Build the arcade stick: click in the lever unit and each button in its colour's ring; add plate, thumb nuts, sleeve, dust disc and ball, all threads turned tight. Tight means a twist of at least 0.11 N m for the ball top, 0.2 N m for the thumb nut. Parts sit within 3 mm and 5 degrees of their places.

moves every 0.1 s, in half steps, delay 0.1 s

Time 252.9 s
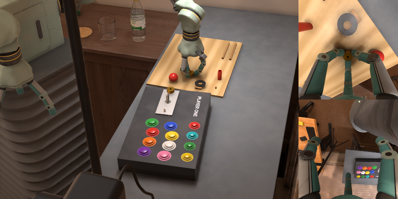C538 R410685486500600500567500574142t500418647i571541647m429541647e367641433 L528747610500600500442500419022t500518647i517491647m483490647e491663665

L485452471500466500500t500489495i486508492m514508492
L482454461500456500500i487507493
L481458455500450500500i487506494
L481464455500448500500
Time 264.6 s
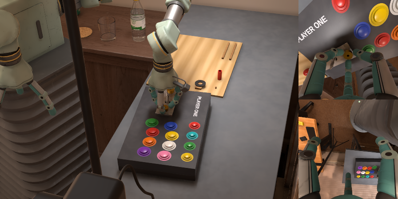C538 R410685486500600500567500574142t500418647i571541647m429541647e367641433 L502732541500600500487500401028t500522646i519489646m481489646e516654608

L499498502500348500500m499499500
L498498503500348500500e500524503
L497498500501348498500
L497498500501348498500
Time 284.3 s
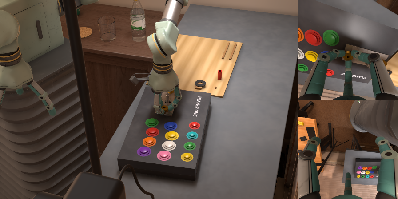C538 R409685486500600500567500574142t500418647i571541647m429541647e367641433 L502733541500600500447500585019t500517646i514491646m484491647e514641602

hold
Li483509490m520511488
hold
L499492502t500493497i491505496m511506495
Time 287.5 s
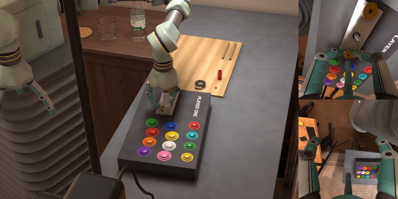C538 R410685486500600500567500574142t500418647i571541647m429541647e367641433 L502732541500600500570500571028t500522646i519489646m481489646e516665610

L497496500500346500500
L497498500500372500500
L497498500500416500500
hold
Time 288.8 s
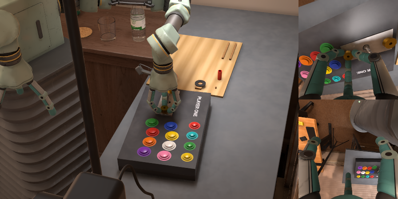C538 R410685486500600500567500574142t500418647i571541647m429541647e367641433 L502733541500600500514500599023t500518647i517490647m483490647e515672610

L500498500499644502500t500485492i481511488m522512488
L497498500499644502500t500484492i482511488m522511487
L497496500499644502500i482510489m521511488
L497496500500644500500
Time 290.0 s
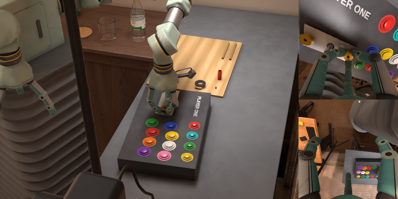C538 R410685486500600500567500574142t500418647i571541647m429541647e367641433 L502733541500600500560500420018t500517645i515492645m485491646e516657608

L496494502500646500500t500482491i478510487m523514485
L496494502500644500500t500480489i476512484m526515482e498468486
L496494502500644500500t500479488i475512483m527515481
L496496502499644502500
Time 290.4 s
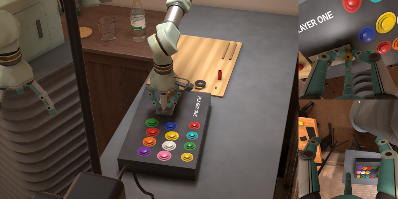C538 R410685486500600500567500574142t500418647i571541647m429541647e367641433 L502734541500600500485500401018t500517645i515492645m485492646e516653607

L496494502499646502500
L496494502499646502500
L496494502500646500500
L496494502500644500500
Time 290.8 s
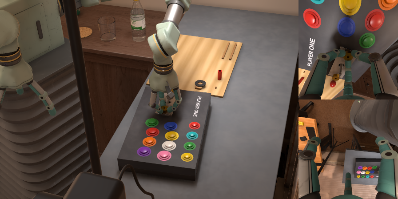C538 R410685486500600500567500574142t500418647i571541647m429541647e367641433 L502734541500600500419500441018t500517645i515492645m485491646e515649606

L496494502500644500500e497472485
L498494503500644500500
L499494502499646502500i478518483m530510481
L499494502499638502500i480521484m531508481
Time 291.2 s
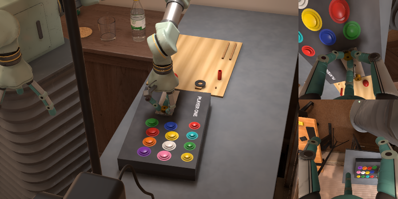C538 R410685486500600500567500574142t500418647i571541647m429541647e367641433 L502734541500600500400500506018t500516644i512487645m483496646e515645604

L499494502499602502500i481523483m531506481
L499494502498558499500i481524483m532505481
Li482525483m532503481
Li482526483m533502481
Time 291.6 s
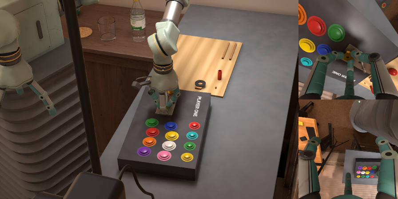C538 R410685486500600500567500574142t500418647i571541647m429541647e367641433 L502734542500600500423500563018t500516644i511486645m483498645e514642603

L498494499
L498494499500502500500i483528483m534501481
hold
Li483529482m534499481
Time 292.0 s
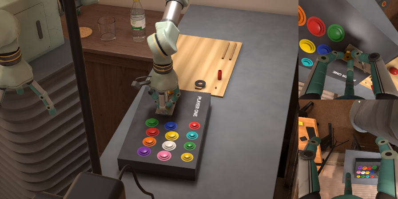C538 R410685486500600500567500574142t500418647i571541647m429541647e367641433 L502734542500600500423500564018t500516644i512486645m483498645e514642603

hold
L498494499500508500500t499481489i484529482m534498481
L498494499500516500500
L497494498500526500500
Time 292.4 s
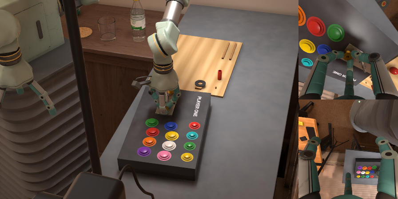C538 R410685486500600500567500574142t500418647i571541647m429541647e367641433 L502734542500600500424500565018t500516644i513487646m484496645e514642603

L497494498500534500500t499481490i483530482m534497481
L497494498500532500500
L497494498498524499500t499481490i484531482m534496481
hold
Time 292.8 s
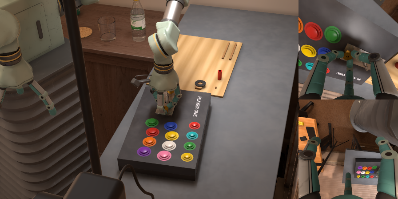C538 R410685486500600500567500574142t500418647i571541647m429541647e367641433 L502733542500600500435499576018t500516645i513487646m484496645e514642603

Lt499481489i484532481
hold
hold
L494492498t499490495i488515491m518502491
L496488499t500499500i499500500m500501500
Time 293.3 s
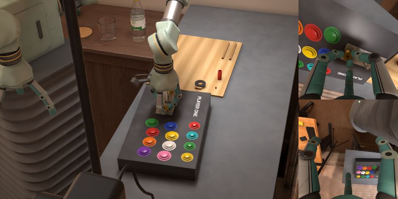C538 R410685486500600500567500574142t500418647i571541647m429541647e367641433 L502733542500600500437500577018t500516645i514488646m484496645e514642603

L497474500500502500500t500501500i501499500m499499500
L500458503500496500500t500503500i503500500m499497500
L509444514500482500500i503500499m499497499
L519442527501468498500i504500500m497496500
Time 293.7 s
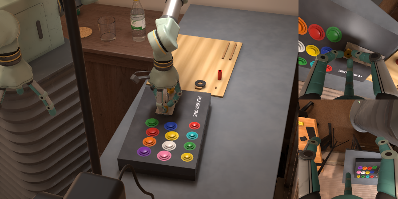C538 R410685486500600500567500574142t500418647i571541647m429541647e367641433 L503730542500600500437500577022t500519645i515487646m482495646e514640604

L528450539500456500500t500503501i504501501m497496501
L533460543500452500500t500503501m498495501
L534474544502448501500t500503501i502501501e499518554
L534482544502448501500e498524552
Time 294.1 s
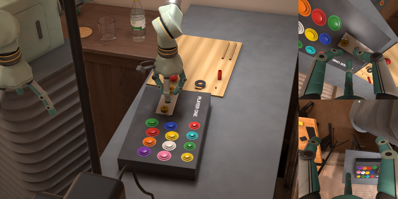C538 R409685486500600500567500574142t500418647i571541647m429541647e367641433 L507722547500600499421501561029t500522646i519487647m480490646e513637612

L533488543502448501500i501501500m500499500e498526549
L533492543501448498500
L534494541501448498500
L533496543501448498500
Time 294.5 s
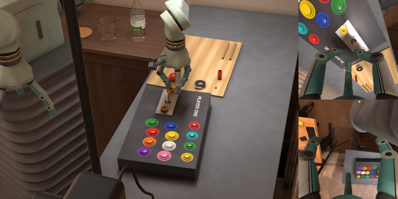C538 R410685486500600500567500574142t500418647i571541647m429541647e367641433 L513721554500600500407500536030t500523646i520488647m480489646e512640620

L534500544500448500500
L533502543500448500500
L534502544500448500500
L533504543501448498500
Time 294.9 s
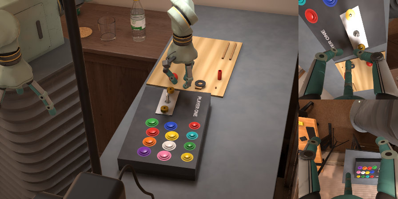C538 R410685486500600500567500574142t500418647i571541647m429541647e367641433 L518721560500600500401500512030t500523646i520488647m480489646e511642627

L533504543501448498500
L533506543501448498500
L534506541500448500500
L534506541500450500500
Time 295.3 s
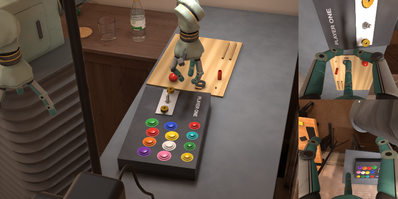C538 R410685486500600500567500574142t500418647i571541647m429541647e367641433 L524722567500600500402500479030t500523646i520488647m480489646e509645633

L534506541500450500500
L533506543501448498500e492522527
L533506543501448498500e492524527
L533508543501448498500e493522522
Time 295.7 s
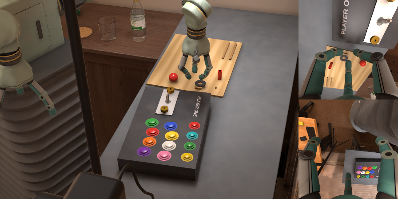C538 R410685486500600500567500574142t500418647i571541647m429541647e367641433 L530723574500600500412500453030t500523646i520488647m480489646e508648638

L533508543500448500500
L533508543500448500500
L533508543498448499500
L533508543501448498500
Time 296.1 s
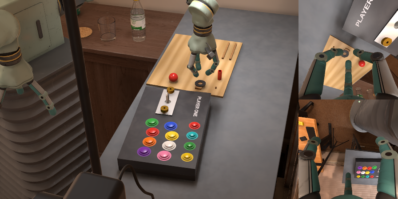C538 R410685486500600500567500574142t500418647i571541647m429541647e367641433 L536725581499600500429500430030t500523646i520488647m480489646e506651643

L533510543501448498500
L534510541501448498500
L532510540500450500500
L534508541500450500500
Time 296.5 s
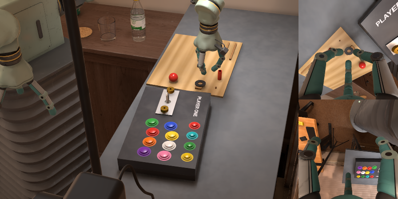C538 R410685486500600500567500574142t500418647i571541647m429541647e367641433 L541727587500600500452500412030t500523646i520488647m480489646e505653646

L533510543500448500500
L533512543501448498500
L531514542501448498500
L531514542501448498500
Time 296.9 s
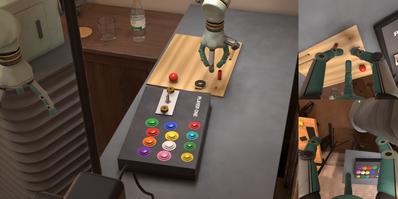C538 R410685486500600500567500574142t500418647i571541647m429541647e367641433 L547729594500600500478500402030t500523646i520488647m480489646e504655648

L531518542500450500500
L531520539500452500500
L524524531500462500500
L516524522501472498500
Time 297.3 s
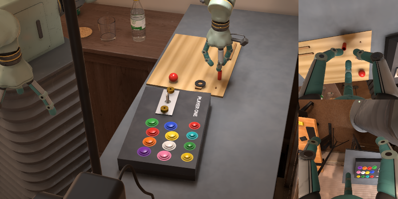C538 R410685486500600500567500574142t500418647i571541647m429541647e367641433 L552733600499600500506500400030t500523646i520488647m480489646e503656649

L507520513
hold
hold
hold
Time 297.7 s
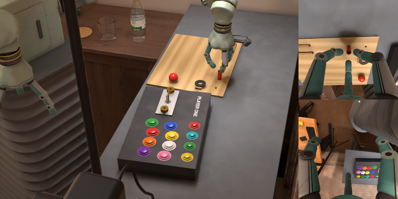C538 R410685486500600500567500574142t500418647i571541647m429541647e367641433 L554736603500600500515500401030t500523646i520488647m480489646e504658648

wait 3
L496496499
hold
hold
L497496498
hold
hold
L497522500t500496500i495503500m504502500
L498542503
L498546503t500496500m504502500
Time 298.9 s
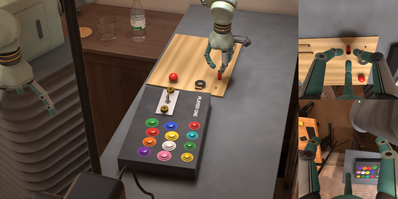C538 R410685486500600500567500574142t500418647i571541647m429541647e367641433 L554737602500600500515500401029t500522646i519489647m480489646e504658648

L499530502498500499500t500496500i495503500m504502500
Lt500496500i495503500m504502500
L496502499t500496500i495503500m504502500
Lt500496500i495503499m504502500
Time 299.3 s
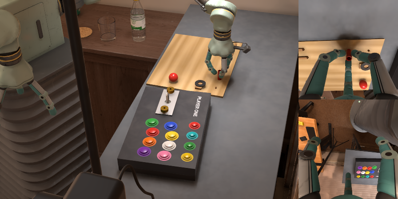C538 R410685486500600500567500574142t500418647i571541647m429541647e367641433 L555743603500600500515500401017t500517646i513492647m485492647e504660647

Lt500501500i495503499m504502500
Lt500501500i499501499m504502500
L497494500t500497499i496502498m503501499
L497480500t500492497i493504496m506503496
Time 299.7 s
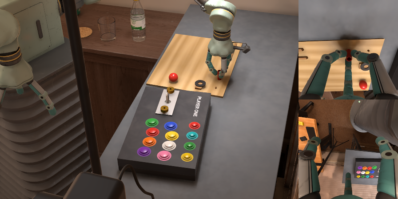C538 R410685486500600500567500574142t500418647i571541647m429541647e367641433 L554743603500600500515500401012t500517647i511494647m488493647e504660647

L494460498t500490496i489506494m508505494
Re498500499 L477436480500498500500t500493497i491505495m506505496e496476505
L455420460500496500500
L431420435500494500500i493505496
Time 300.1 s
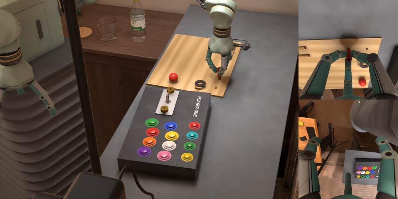C538 R410685486500600500567500574142t500418647i571541647m429541647e367641433 L554739602500600500515500401010t500515646i510494647m489493646e504659648

L410430416502494501500
L400442403502492501500
L395450400502492501500
L394454398500490500500
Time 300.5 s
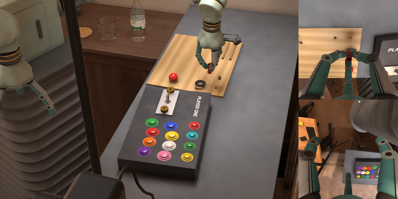C538 R410685486500600500567500574142t500418647i571541647m429541647e367641433 L542728591500600500518500402010t500515646i510494646m488494646e503655648

L392456397500492500500
L392458397500492500500e529470436
L391460399500492500500t500493497i492506496m508505496
L392462397499490502500i494506496m507505496
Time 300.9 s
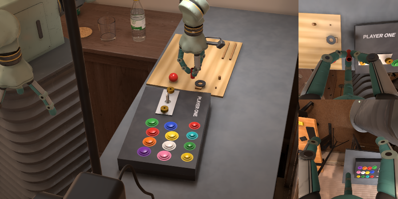C538 R410685486500600500567500574142t500418647i571541647m429541647e367641433 L526721574501600500523500403010t500515646i510494646m488494646e507652642

L394468401499490502500
L412482417
L435498440i493505496
L461510465500498500500
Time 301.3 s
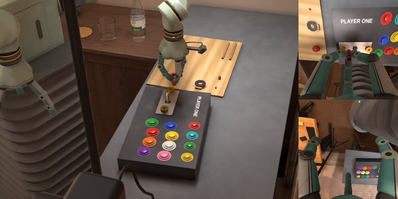C538 R410685486500600500567500574142t500418647i571541647m429541647e367641433 L511717560500600500527500404010t500515646i510495647m488494646e511647628

L481516485
L492512497
hold
hold
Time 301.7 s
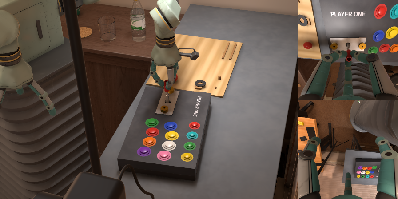C538 R410685486500600500567500574142t500418647i571541647m429541647e367641433 L505719554500600500528500404010t500515646i510495647m488494646e513648623

hold
hold
L499504502
L500508503
L500512503
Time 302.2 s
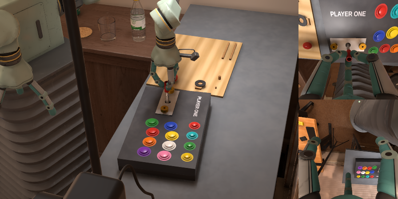C538 R410685486500600500567500574142t500418647i571541647m429541647e367641433 L505719554500600500528500404010t500515646i510495647m488494646e513648623

L499512502
hold
hold
hold
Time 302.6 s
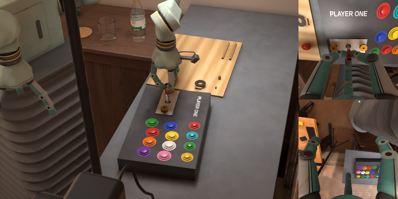C538 R410685486500600500567500574142t500418647i571541647m429541647e367641433 L505722554500600500529500404010t500515646i510495647m488494646e513650623

Lm506506496
hold
hold
L497504500
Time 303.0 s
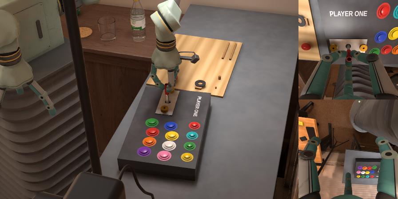C538 R410685486500600500567500574142t500418647i571541647m429541647e367641433 L505722554500600500528500404010t500515647i510495647m488494646e513650623

L497512500
L497520500
L499526502
L499532502
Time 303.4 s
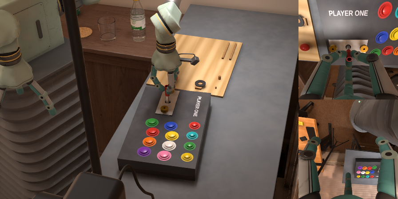C538 R410685486500600500567500574142t500418647i571541647m429541647e367641433 L505724554500600500528500404010t500515647i510494646m488495646e513651623

L497536500
L497536500i494505497m507504497
L497530500
L497520500
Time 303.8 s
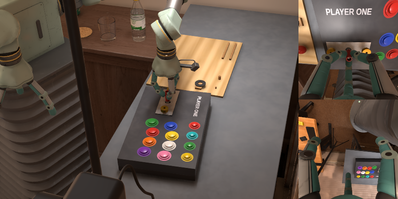C538 R410685486500600500567500574142t500418647i571541647m429541647e367641433 L505730554500600500528500404010t500515646i510494647m488495646e514653622

L497512500
hold
hold
Li493507496m507504496
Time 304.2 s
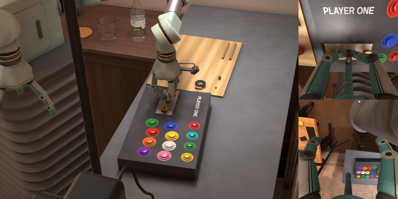C538 R410685486500600500567500574142t500418647i571541647m429541647e367641433 L505732554500600500528500404010t500514646i510494647m488494646e514655622

Lt500492496i492507495m509505495
Lt500491495i491508494m510505494
hold
Lt500494498i494506496m507504497
Lt500509503i510496504m490494504
Lt500538507i536480506m468481507
Lt500556504i548472504m448469503
Lt500555498i549470497m450471497
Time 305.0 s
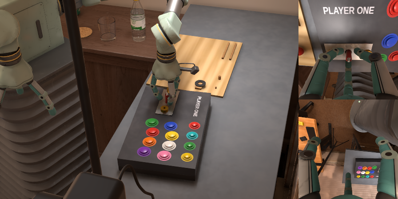C538 R410685486500600500567500574142t500418647i571541647m429541647e367641433 L505732554500600500528500404052t500536652i529485653m471484652e514655622

Lt500532494i533480493m467481493
Lt500516495i518489494
hold
hold
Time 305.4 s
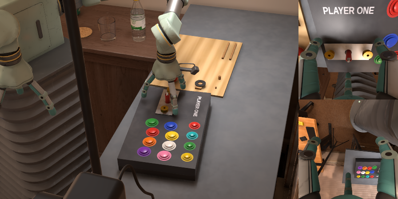C538 R410685486500600500567500574142t500418647i571541647m429541647e367641433 L505732554500600500528500404142t500580648i569460647m430460647e514655622

hold
L500486503t500488500i493504500m507504500
L506474509i490506500m511506500
L514468521t500489499i491505499e493480525
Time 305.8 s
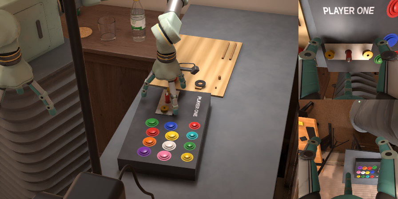C538 R410685486500600500567500574142t500418647i571541647m429541647e367641433 L505732554500600500528500404137t500575648i567462647m433462647e514655622

L523472535500502500500t500493499i491505499m509505499e490482540
L530482546500504500500t500495500i491505500m510506500
L537490551t500495500i490506500m510506500
L537496551500504500500t500495500i490506500m511506500
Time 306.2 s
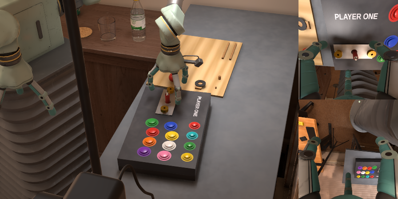C538 R410685486500600500567500574142t500418647i571541647m429541647e367641433 L509728560500600500527500404112t500566647i555468647m446469647e512653627

L538500549500504500500t500493500i490506500m510506500
L537504551500504500500t500493500i490506500m510506500
L537506551500504500500t500492500i490506499m511506497
L537506551500504500500t500492500i490506495m510506494
